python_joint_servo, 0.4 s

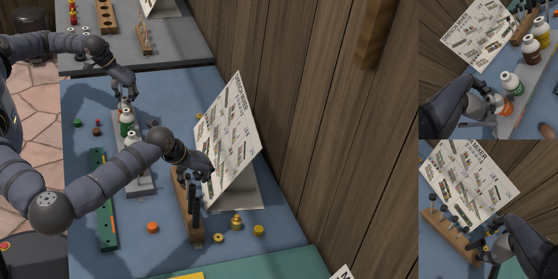R joints 97 65 -93 99 -103 59 -152, 594 -323 186, 0 0 -100, 98 18 0, 45, tips 15 16 124, 23 77 126, 6 77 126, -10 40 66, -22 39 59. L joints 49 56 -45 126 59 -77 28, 478 185 133, 0 0 -100, -87 49 0, 16, tips 15 -30 124, 24 -61 126, 6 -61 125, -10 -43 56, -22 -42 50. Torso joints 667. Base. Camera 315 -1221 1129, 26 72 -64, 96 -29 5
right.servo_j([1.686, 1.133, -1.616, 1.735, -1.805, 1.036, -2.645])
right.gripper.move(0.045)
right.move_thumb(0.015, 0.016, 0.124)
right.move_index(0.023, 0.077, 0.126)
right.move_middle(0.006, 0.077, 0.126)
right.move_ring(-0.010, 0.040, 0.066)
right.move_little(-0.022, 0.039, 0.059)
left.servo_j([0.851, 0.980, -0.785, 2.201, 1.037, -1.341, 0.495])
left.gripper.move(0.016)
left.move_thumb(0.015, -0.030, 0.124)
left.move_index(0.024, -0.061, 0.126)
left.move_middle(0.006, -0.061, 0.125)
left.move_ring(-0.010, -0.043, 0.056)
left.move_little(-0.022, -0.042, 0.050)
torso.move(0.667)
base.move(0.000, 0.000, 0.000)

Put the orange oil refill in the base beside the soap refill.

right.servo_j([1.655, 1.135, -1.625, 1.738, -1.830, 1.003, -2.634])
right.gripper.move(0.034)
right.move_thumb(0.015, 0.022, 0.124)
right.move_index(0.023, 0.070, 0.126)
right.move_middle(0.006, 0.071, 0.126)
right.move_little(-0.021, 0.039, 0.059)
left.servo_j([0.852, 0.979, -0.786, 2.200, 1.038, -1.343, 0.495])
left.gripper.move(0.001)
left.move_thumb(0.018, -0.053, 0.116)
left.move_index(0.021, -0.044, 0.120)
left.move_middle(0.006, -0.052, 0.121)
left.move_little(-0.021, -0.041, 0.051)
